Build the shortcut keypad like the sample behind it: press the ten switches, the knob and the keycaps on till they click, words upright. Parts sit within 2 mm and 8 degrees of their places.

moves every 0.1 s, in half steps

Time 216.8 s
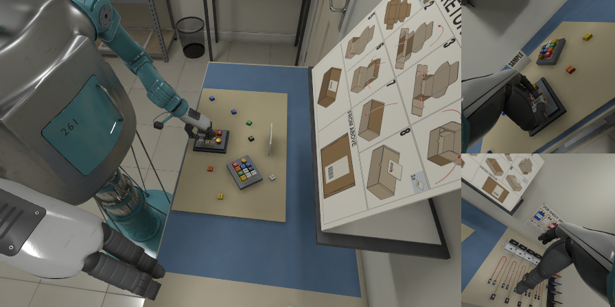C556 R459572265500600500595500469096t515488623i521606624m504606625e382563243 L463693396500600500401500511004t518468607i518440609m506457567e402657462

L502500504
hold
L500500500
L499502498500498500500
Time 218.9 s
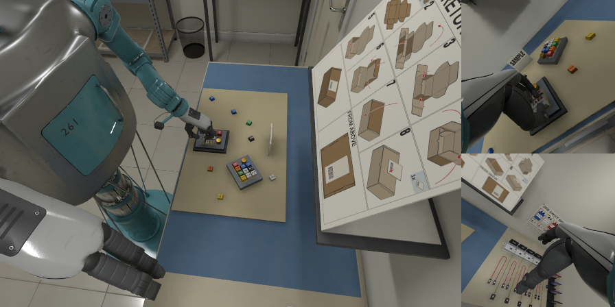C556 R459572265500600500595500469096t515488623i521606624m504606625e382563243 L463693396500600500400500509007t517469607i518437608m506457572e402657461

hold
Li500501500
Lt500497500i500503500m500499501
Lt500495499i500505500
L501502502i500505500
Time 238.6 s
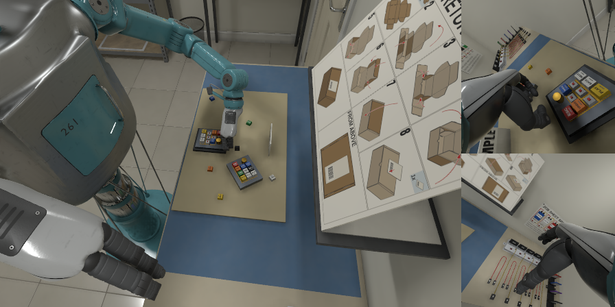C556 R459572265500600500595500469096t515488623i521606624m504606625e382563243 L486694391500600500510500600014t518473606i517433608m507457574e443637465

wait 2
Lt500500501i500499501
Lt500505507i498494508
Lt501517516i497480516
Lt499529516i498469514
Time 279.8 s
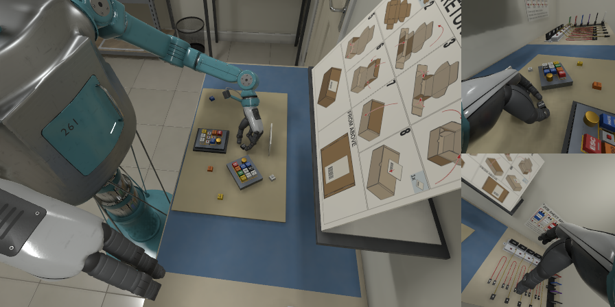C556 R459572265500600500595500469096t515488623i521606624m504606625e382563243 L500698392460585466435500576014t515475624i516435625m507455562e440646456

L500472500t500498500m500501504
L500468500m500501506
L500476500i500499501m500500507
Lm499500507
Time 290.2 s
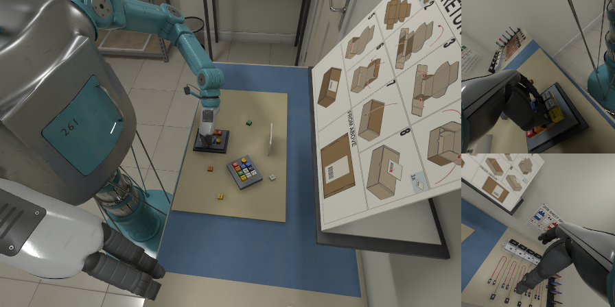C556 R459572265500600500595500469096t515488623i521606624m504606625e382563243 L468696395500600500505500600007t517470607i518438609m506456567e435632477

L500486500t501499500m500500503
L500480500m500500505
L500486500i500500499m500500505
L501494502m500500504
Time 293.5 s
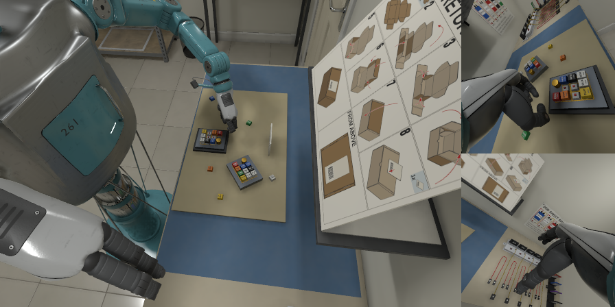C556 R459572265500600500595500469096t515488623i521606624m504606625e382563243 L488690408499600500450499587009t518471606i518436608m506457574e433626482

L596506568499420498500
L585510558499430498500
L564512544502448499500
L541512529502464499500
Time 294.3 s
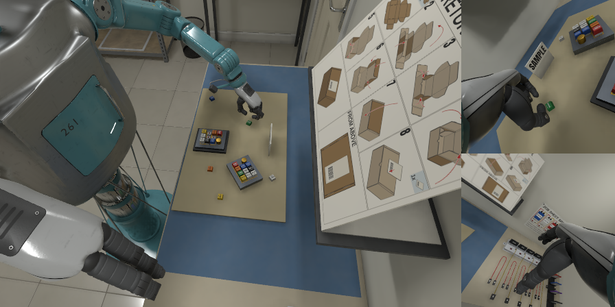C556 R459572265500600500595500469096t515488623i521606624m504606625e382563243 L506693420500600500415499552009t518471606i518436608m506457574e432630480

hold
Le487524491
L499500498e474546479
Le467558469
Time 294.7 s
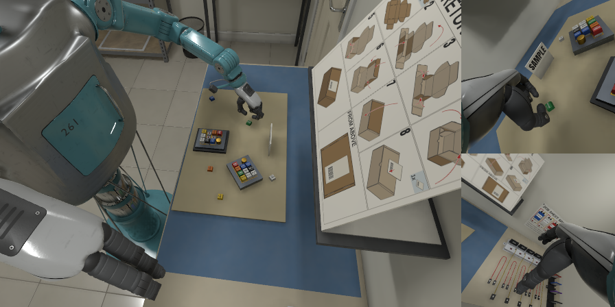C556 R459572265500600500595500469096t515488623i521606624m504606625e382563243 L506693420500600500415500552009t518471606i518436608m506457574e430635478

Le468560462
L501502502500500500500e469560455
Le471558450
L500500500e473556442
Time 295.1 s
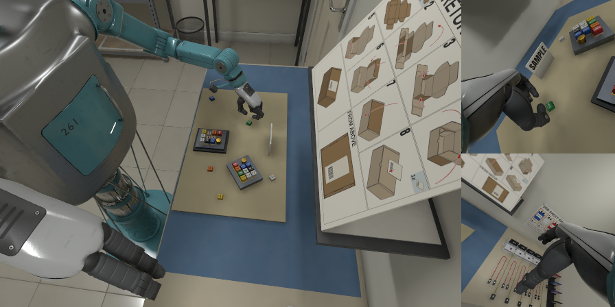C556 R459572265500600500595500469096t515488623i521606624m504606625e382563243 L506693420500600500415500552009t518471606i518436608m506457574e424647469

Le477554436
Le481550429
Le485544425
Le490530440
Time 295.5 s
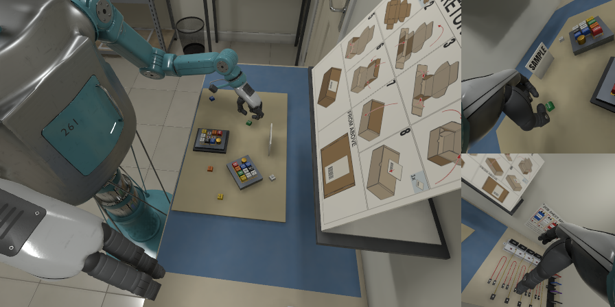C556 R459572265500600500595500469096t515488623i521606624m504606625e382563243 L506693420500600500415500552009t518471606i518436608m506457574e419657455

hold
hold
hold
hold
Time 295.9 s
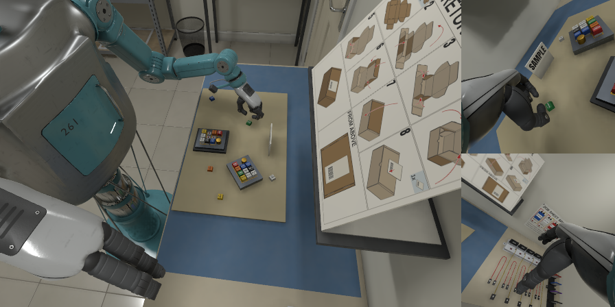C556 R459572265500600500595500469096t515488623i521606624m504606625e382563243 L506693420500600500415500552009t518471606i518436608m506457574e419659451

L500494500500514500500
L500488500500530500500
L500486500500552500500
L501490497500570500500e546470529
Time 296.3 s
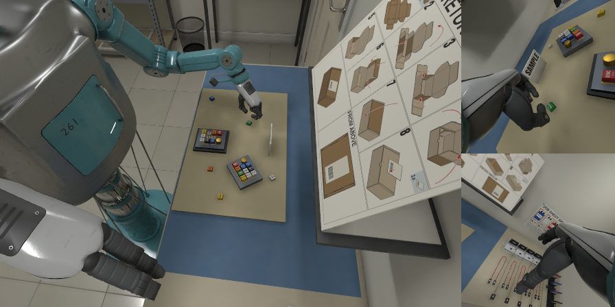C556 R459572265500600500595500469096t515488623i521606624m504606625e382563243 L506691420500600501432499574009t518471606i518436608m506457574e423656455

L501494497500580500500e556466519
L499498498498584501500
L499498498498584501500
L499500498498584501500
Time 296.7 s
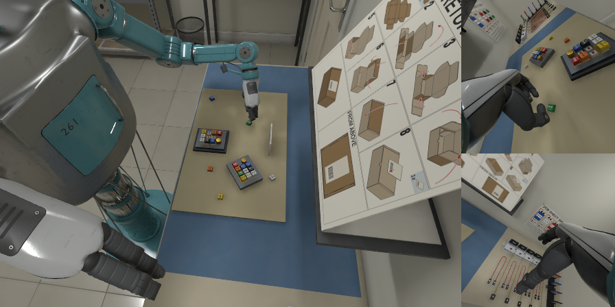C556 R459572265500600500595500469096t515488623i521606624m504606625e382563243 L506690419500600500486500599009t518471606i518436608m506457574e435648458

L499502498500576500500
L497504499500566500500
L497506499500550500500
L499506498500534500500
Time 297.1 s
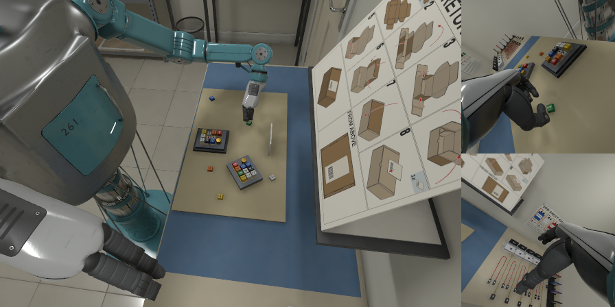C556 R459572265500600500595500469096t515488623i521606624m504606625e382563243 L505691419500600499529501596009t518471606i518436608m506457574e447642454

L500504500500518500500
L500502500
hold
hold
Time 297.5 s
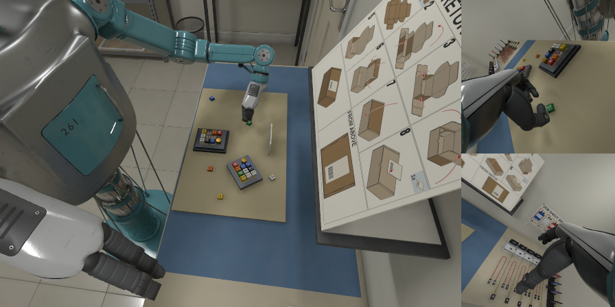C556 R459572265500600500595500469096t515488623i521606624m504606625e382563243 L505692419500600499534501594009t518471606i518436608m506457574e449641452

L501516502
L501532502502500499500
L498540501
L498536501
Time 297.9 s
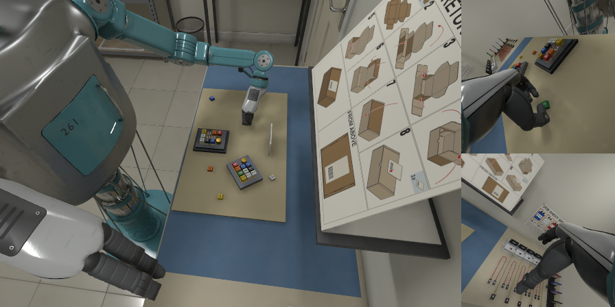C556 R459572265500600500595500469096t515488623i521606624m504606625e382563243 L505698419500600500534500594009t518471606i518436608m506457574e449641451

L500528500
L502520499
L500512500
L500506500
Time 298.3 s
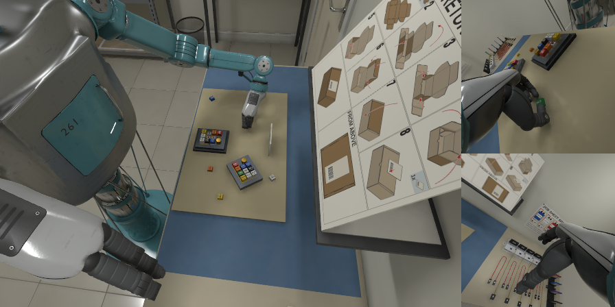C556 R459572265500600500595500469096t515488623i521606624m504606625e382563243 L505702419500600500534500594009t518471606i518436608m506457574e449642450

hold
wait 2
Lt500495500i501505500
hold
Li501505500
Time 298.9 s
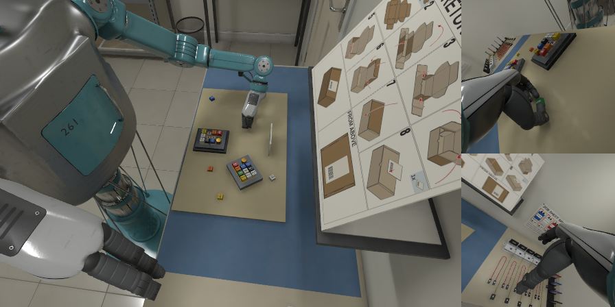C556 R459572265500600500595500469096t515488623i521606624m504606625e382563243 L505702419500600500534500594005t518468606i518439608m506457574e449642449

Lt500498500i500505500
Lt500502499i500501499
Lt500501498i500502498m500500498
Lt500500499m500500497
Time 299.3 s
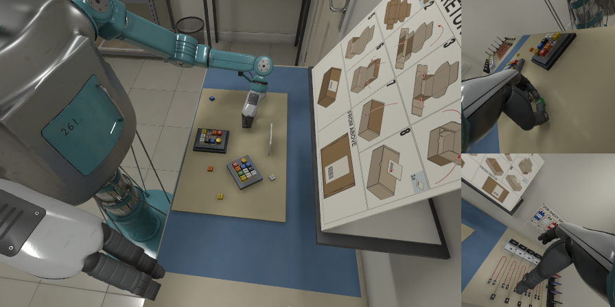C556 R459572265500600500595500469096t515488623i521606624m504606625e382563243 L505702419500600500534500594004t518468606i518441607m506457574e449642450

Lt500498500i500503500m500500497
Li500502500m500500497
Lm500500497
hold
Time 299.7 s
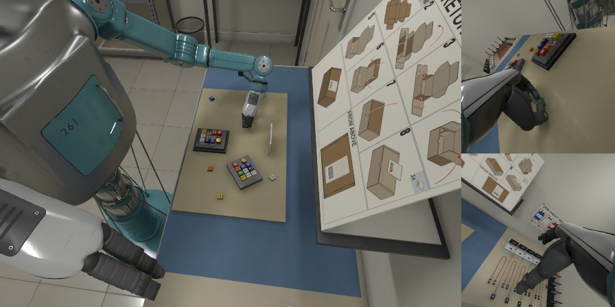C556 R459572265500600500595500469096t515488623i521606624m504606625e382563243 L505702419500600500534500594004t518468606i518441608m506457570e449642450

L500500500m500499498
L500498500
L500494500
L500490500
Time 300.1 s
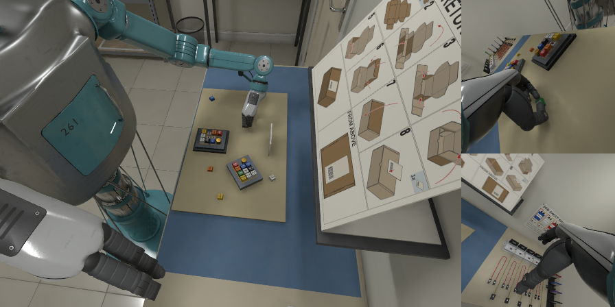C556 R459572265500600500595500469096t515488623i521606624m504606625e382563243 L505701419500600500534500594004t518467607i518441608m506456568e449642450

L500490500
L497488499500496500500
L495488498500492500500
L492488497500488500500
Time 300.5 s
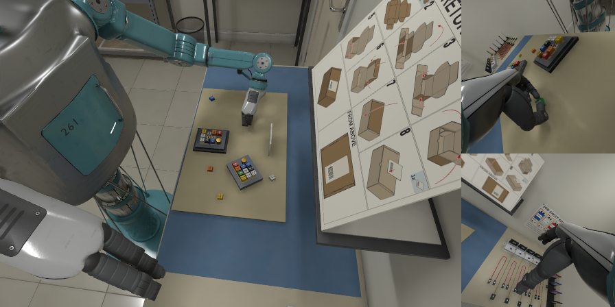C556 R459572265500600500595500469096t515488623i521606624m504606625e382563243 L505699419500600500532500595004t518467607i518441608m506456568e447642451

L489486496500482500500
L486486494498478501500
L480488492498474501500
L478490491500468500500
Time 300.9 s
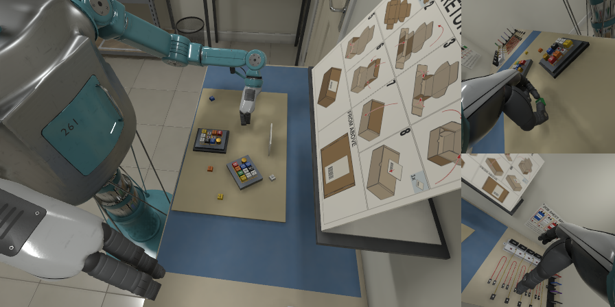C556 R459572265500600500595500469096t515488623i521606624m504606625e382563243 L502696418500600500517500599004t518467607i518441608m506456568e441646455

L478490491500466500500
L478490491500466500500
L478492491500466500500
L475492490498466501500e450522507
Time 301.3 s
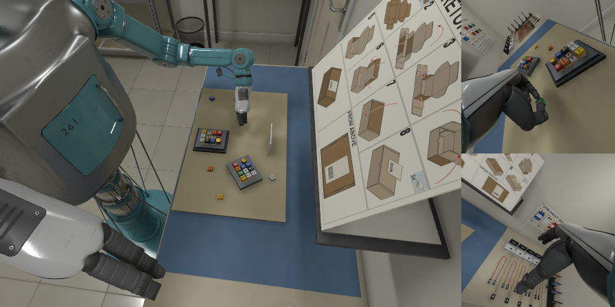C556 R459572265500600500595500469096t515488623i521606624m504606625e382563243 L497694416500600501492499600004t518467607i518441608m506456568e431650460

L475492490498466501500
L477494489500466500500
L477496489500466500500
L475496490500466500500
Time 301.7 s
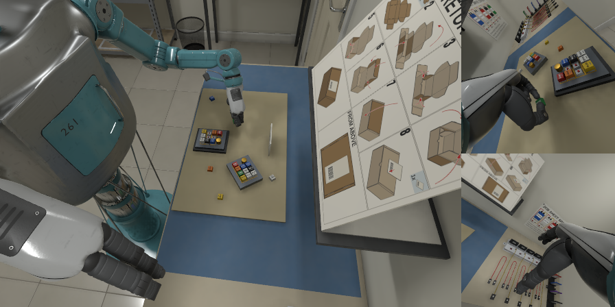C556 R459572265500600500595500469096t515488623i521606624m504606625e382563243 L492692414500600500467500594004t518467607i518441608m506456568e421654460

L475496490500466500500
L475496490500466500500
L478496491500464500500
L478496491500464500500
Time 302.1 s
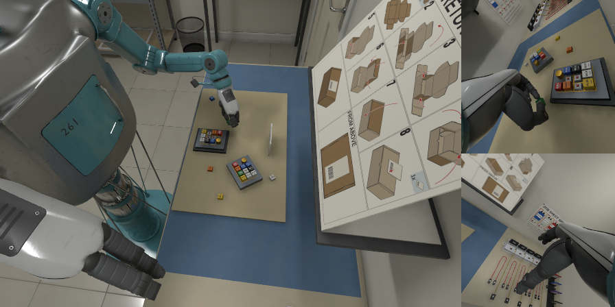C556 R459572265500600500595500469096t515488623i521606624m504606625e382563243 L487691412500600500444500583004t518467607i518441608m506456568e411657459

L475496490500466500500
L475498490500466500500e454520469
L475498490500466500500
L475498490502466499500t500498499i501504499
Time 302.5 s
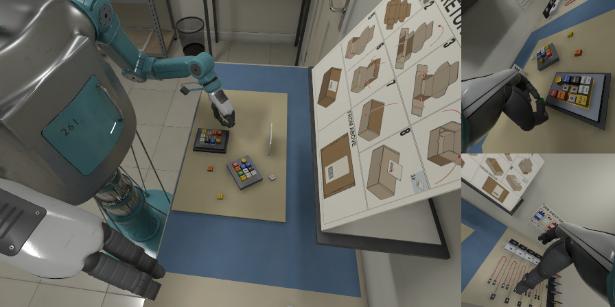C556 R459572265500600500595500469096t515488623i521606624m504606625e382563243 L482691410500600500425500566004t518467607i518441608m506456568e401661454

L475498490502466499500
L475500490500464500500
L475500490500464500500
L475500490500466500500e466504477
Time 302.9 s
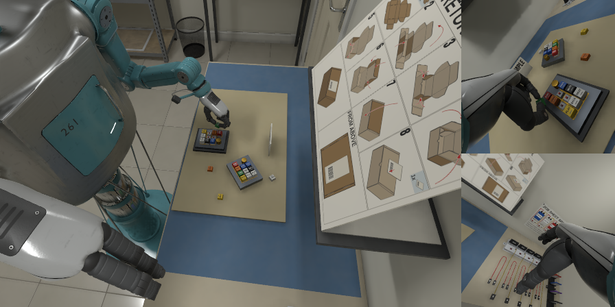C556 R459572265500600500595500469096t515488623i521606624m504606625e382563243 L476690408500600500410500544004t518467607i519442609m506456568e392663445

L478500491501468502500e474498493
L480500492500470500500e479496499
L480502492500474500500e482498500
L483504493500478500500e488498504
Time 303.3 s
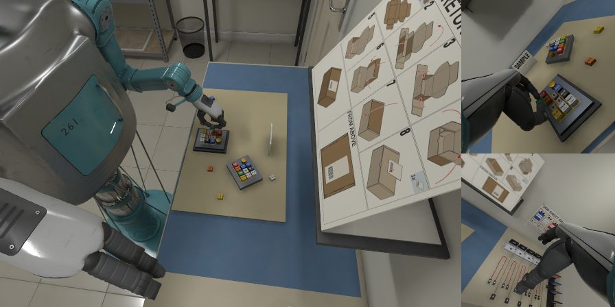C556 R459572265500600500595500469096t515488623i521606624m504606625e382563243 L472691406500600500403500524004t518467607i519442609m506456568e387663444

L486504494500482500500e493498504
L489504496500484500500e494498501
L492506497500488500500e496498500
L494508496500492500500e498496505
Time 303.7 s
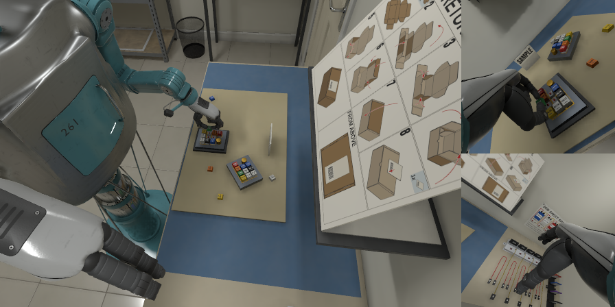C556 R459572265500600500595500469096t515488623i521606624m504606625e382563243 L469691405500600500401500512004t518467607i519442609m506456568e385663445

L495506498500496500500e501498506
Le502500504
L500500500500498500500
hold
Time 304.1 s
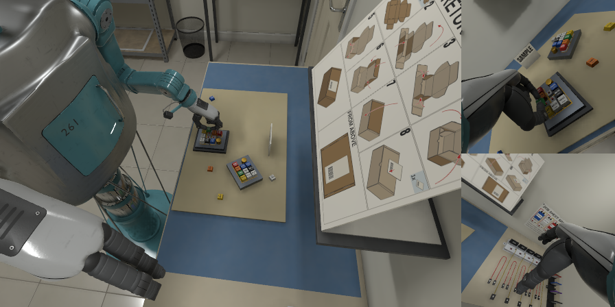C556 R459572265500600500595500469096t515488623i521606624m504606625e382563243 L469692405500600500400500509004t518467607i519442609m506456568e385662446

hold
L500504496501492502500e505500502
L498508492500484500500e511500499
L499510494500486500500e506500499
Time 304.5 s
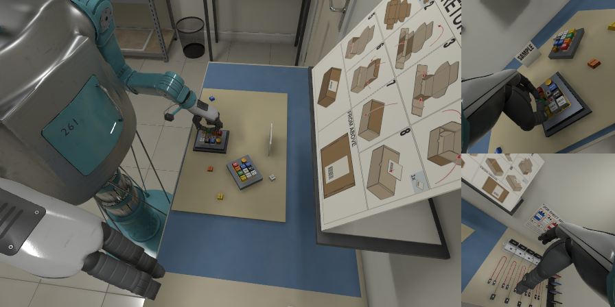C556 R459572265500600500595500469096t515488623i521606624m504606625e382563243 L469693404500600500400500503004t518467607i519442609m506456568e386663445

L501510497
hold
L500504500
hold
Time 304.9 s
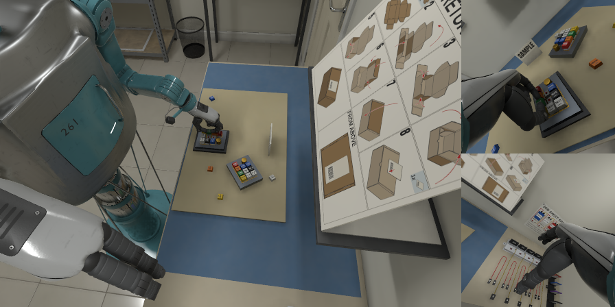C556 R459572265500600500595500469096t515488623i521606624m504606625e382563243 L469694404500600500400500501004t518467607i519442609m506456568e386663445

hold
Li500502498
L500502500t500499500i500501500
Lt500501500i500499500
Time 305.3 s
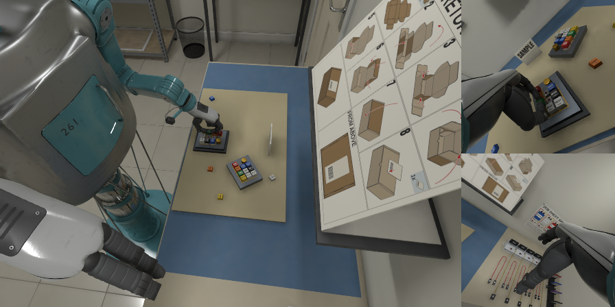C556 R459572265500600500595500469096t515488623i521606624m504606625e382563243 L469695404500600500400500501004t518467607i518441608m506456568e386663445

Lt500502500
Lt500502500i500498500
L500498500t500501500
L500492500t500499500i500498501
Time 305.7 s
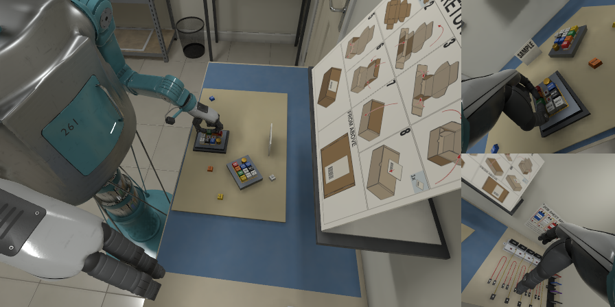C556 R459572265500600500595500469096t515488623i521606624m504606625e382563243 L469695404500600500400500501006t518469607i519440608m506456568e386662445

L500488500i500497500m500500501
Li499498500m500501504
Li499499499m500501505
Lm500500504
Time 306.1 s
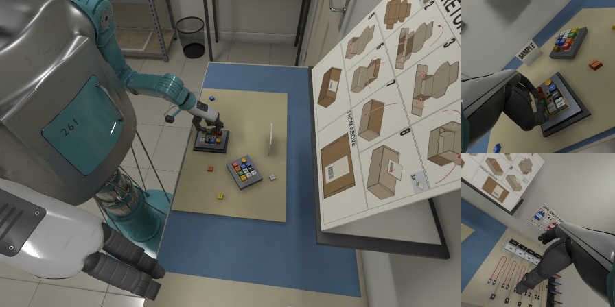C556 R459572265500600500595500469096t515488623i521606624m504606625e382563243 L469693404500600500400500501006t518468607i518438608m506457571e386663445

hold
Lt500497500i501503500m500500502
L502500504t500495499i501505500
L501502506m500500501
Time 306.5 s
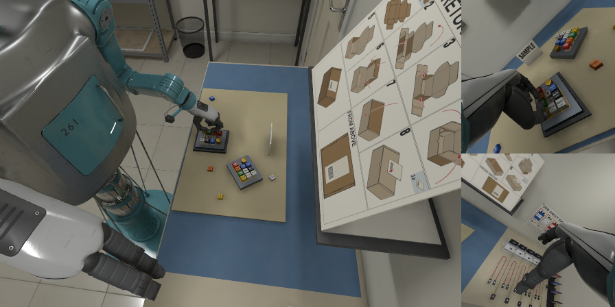C556 R459572265500600500595500469096t515488623i521606624m504606625e382563243 L469693404500600500400500501001t518465607i519441608m506457574e387663445

Li500503500
L501502502t500499500
L500504500t500500499i500504498m500500499
Lt500501500i500501500m500499500
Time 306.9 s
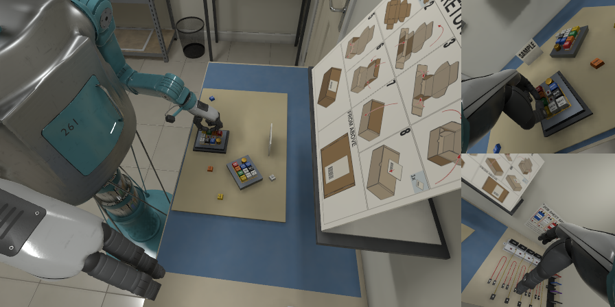C556 R459572265500600500595500469096t515488623i521606624m504606625e382563243 L469694405500600500400500501000t518463606i519444607m506457574e386662446

L500504500t500499499i500503499m500499500
Lt500499501i500499501m500500501
L500504500
L500504500t500500501
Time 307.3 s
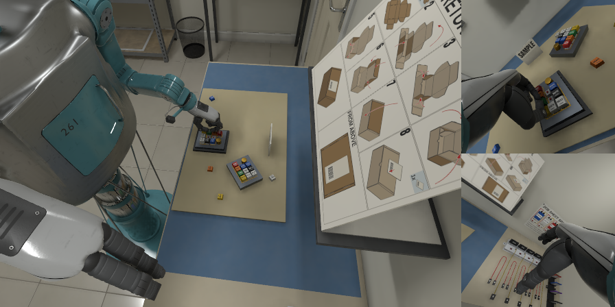C556 R459572265500600500595500469096t515488623i521606624m504606625e382563243 L469695405500600500400500501000t518463606i519444608m506456574e386662446

L500510500
L500514500
L498520501i499499500
L498524501
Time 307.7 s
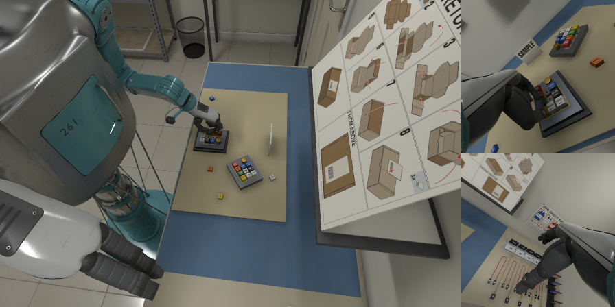C556 R459572265500600500595500469096t515488623i521606624m504606625e382563243 L469695405501600499400501501000t517463605i519445606m506457574e386662446

L498524501i499498501
Li499497503
hold
Lt501501503i499496504
L498518501t501506503i498491504
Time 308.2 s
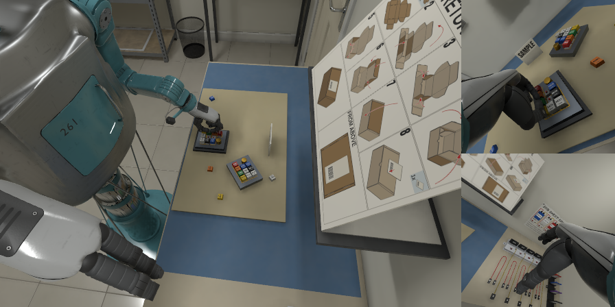C556 R459572265500600500595500469096t515488623i521606624m504606625e382563243 L469696405501600499400501501000t517462605i519445605m506457574e385662446

L498506501t501513504i497484504
L497494504502502504500t499521503i496477504
L499482521501510502500t499519503i496477503
L501478547500524500500t499513500i497484500
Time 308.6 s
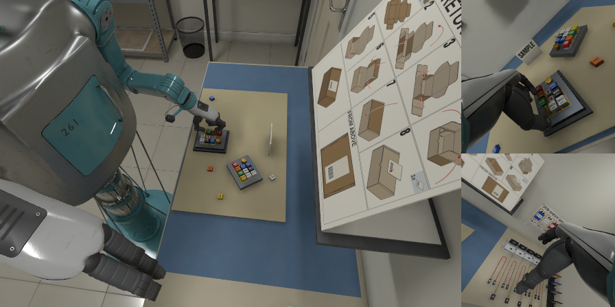C556 R459572265500600500595500469096t515488623i521606624m504606625e382563243 L469694406500600500400500504025t517480608i516424609m506457574e386662448

L499484583500544500500t500500499i500501499
L497492615501562502500t500495499i501508499
L497500629501570502500t500494499i501509499
L498504626500570500500i501505499
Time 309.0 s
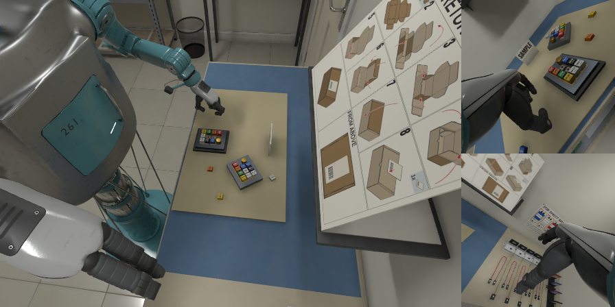C556 R459572265500600500595500469096t515488623i521606624m504606625e382563243 L468692428499600501410499543023t517479607i516426608m506457574e388642479

L500506612497562499500e539342610
L501508597497554499500i500501500e548372570
L503512579498544501500e537428533
L503512561500532500500e512482507
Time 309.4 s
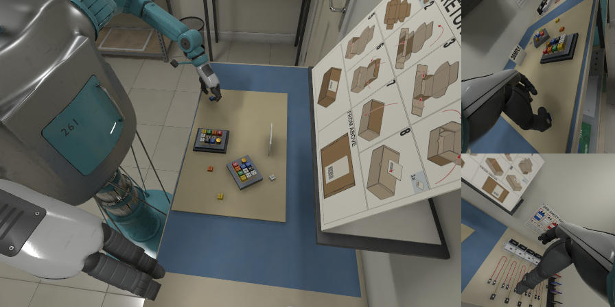C556 R459572265500600500595500469096t515488623i521606624m504606625e382563243 L469694449500600500434500575020t517477607i517428608m506457574e396616496

L501508538500520500500e498510496
L498506514500510500500e498510496
hold
hold
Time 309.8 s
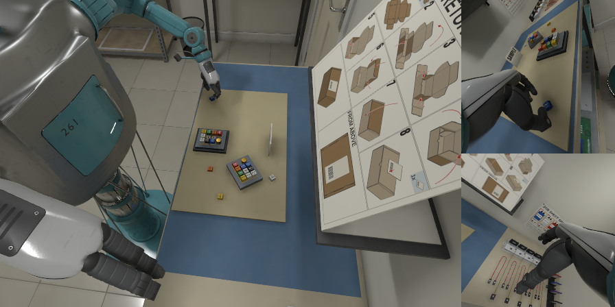C556 R459572265500600500595500469096t515488623i521606624m504606625e382563243 L469695454500600500441500581020t517477607i517428608m506457574e395617495

L500500500
L500512500t500496500i500505500
L500532500500496500500
L500538500i500505500
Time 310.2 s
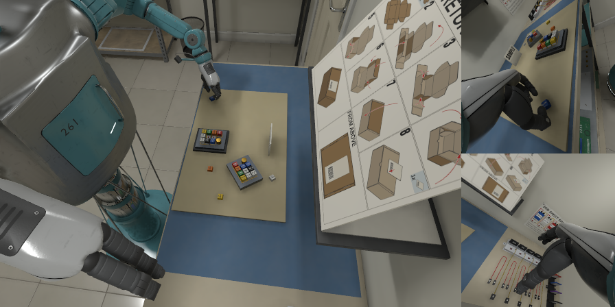C556 R459572265500600500595500469096t515488623i521606624m504606625e382563243 L469698454500600500440500580016t517475607i517432608m506457574e396618495

L500530500500496500500t501498500i501505500
L500516500t501498500i501505500
L500508500t500498500i500505500
Lt500497500i500505500
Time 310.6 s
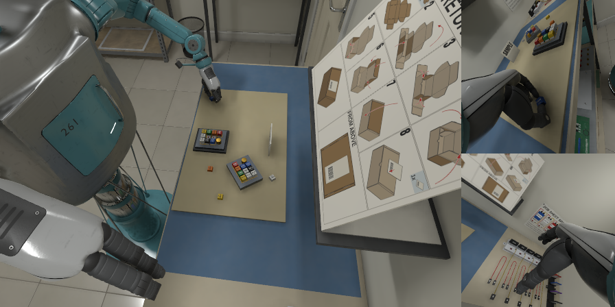C556 R459572265500600500595500469096t515488623i521606624m504606625e382563243 L469702454500600500439500579010t518472607i518438608m506457574e397621494

Lt500497500i501505500
L500500500t500496500i501505500
Lt500496500i501505500
Lt500500499i500501499
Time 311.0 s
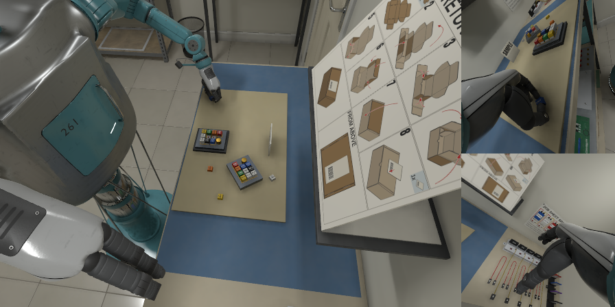C556 R459572265500600500595500469096t515488623i521606624m504606625e382563243 L469702454500600500439500579005t518469607i519442609m506457574e397621494

Lt500499498i500502498m500500498
Lm500500497
Lt500497499i500504499m500500497
Lm500500497
